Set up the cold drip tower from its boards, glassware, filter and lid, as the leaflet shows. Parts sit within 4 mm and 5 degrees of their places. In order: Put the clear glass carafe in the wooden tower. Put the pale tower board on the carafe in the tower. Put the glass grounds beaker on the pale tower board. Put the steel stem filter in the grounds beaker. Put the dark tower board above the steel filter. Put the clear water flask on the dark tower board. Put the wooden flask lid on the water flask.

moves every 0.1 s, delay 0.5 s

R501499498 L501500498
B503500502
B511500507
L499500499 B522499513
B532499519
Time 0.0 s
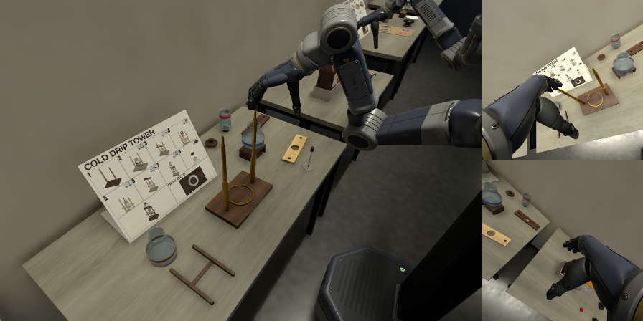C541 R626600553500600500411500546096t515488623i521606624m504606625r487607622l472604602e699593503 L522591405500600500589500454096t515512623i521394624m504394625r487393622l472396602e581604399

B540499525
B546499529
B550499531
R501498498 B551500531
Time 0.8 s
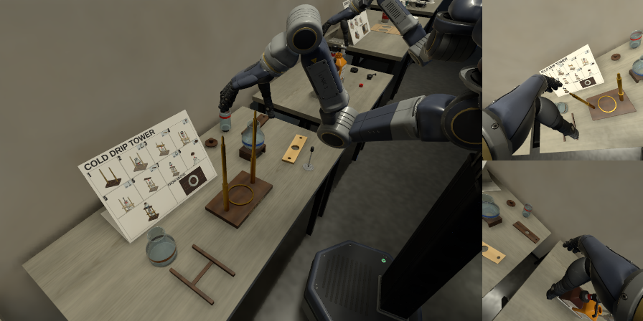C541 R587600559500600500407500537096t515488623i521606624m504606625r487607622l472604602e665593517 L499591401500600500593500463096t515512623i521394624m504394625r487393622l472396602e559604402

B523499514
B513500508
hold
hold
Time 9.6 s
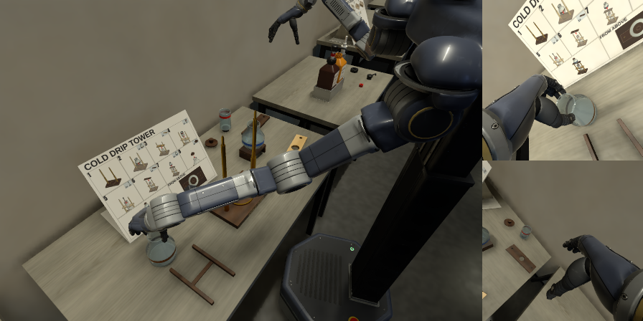C541 R544600561500600500403500526096t515488623i521606624m504606625r487607622l472604602e626593528 L437674364499600500582501443047t519484626i522420627m503423627r488407622l473406607e529617371

L502484499t499507499i500493499m500492499r500492500l500493497
L501482499t498513499i499488499m501486499r500489500l499490495
L500482499t497511499i499491499m501489499
L501489499t497507499m501494499r500496500l499495498
Lr500502500l500501500
L501500499r500505500l500503502
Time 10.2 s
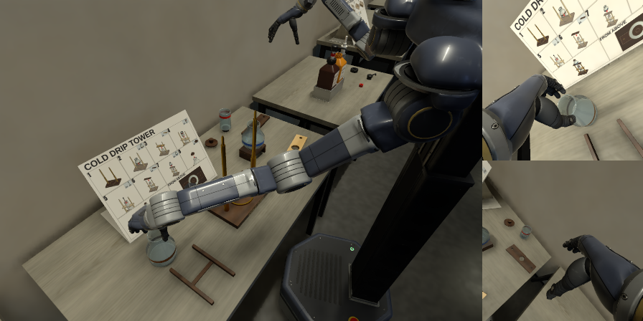C541 R544600561500600500403500526096t515488623i521606624m504606625r487607622l472604602e626593528 L437670364499600500582501443056t519488626i522416626m503418627r487402622l473404607e530617372

Li500501500r500506500l500504502
Lr500506500
L501504499r500506500l500505503
L500508500501500499500r500507500l501506503
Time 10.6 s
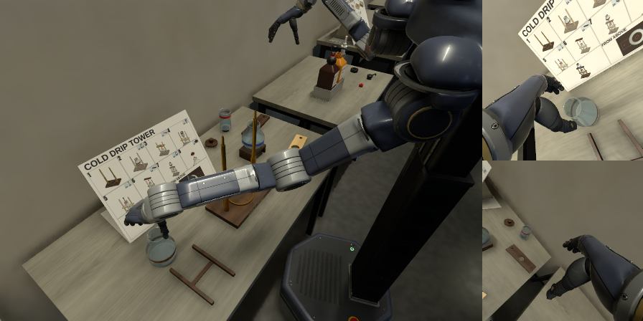C541 R544600561500600500403500526096t515488623i521606624m504606625r487607622l472604602e626593528 L437665364498600500582501443076t516499624i521407625m504407626r487394622l472397603e529617373

hold
L500501498l500503501
hold
hold
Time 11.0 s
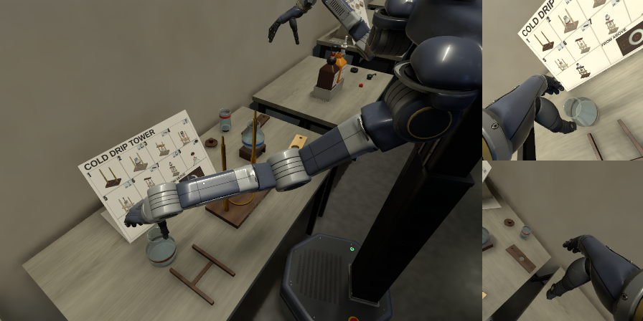C541 R544600561500600500403500526096t515488623i521606624m504606625r487607622l472604602e626593528 L437666364499600500582501443076t516499624i521408625m504407625r488402622l472401605e529617372

L501504500
L501510500
L501514499
L501515499
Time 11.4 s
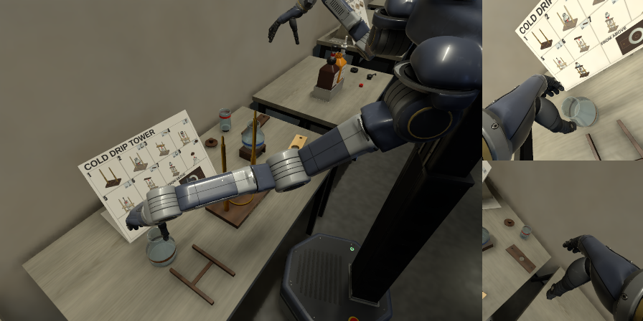C541 R544600561500600500403500526096t515488623i521606624m504606625r487607622l472604602e626593528 L437668364500600500582501443076t515499624i521408625m504407625r488407622l473408608e529616372

L501513499499500500500
L501511499
L501506499
hold
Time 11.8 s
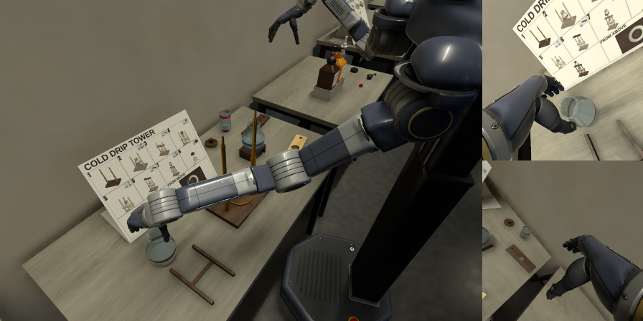C541 R544600561500600500403500526096t515488623i521606624m504606625r487607622l472604602e626593528 L437672365500600500582501443076t515499624i521408625m504407625r488407622l473410609e529617371

hold
Lt501492500i500507500m500507500
Lt502479500i500514500m500511500
Li500514500m500511500
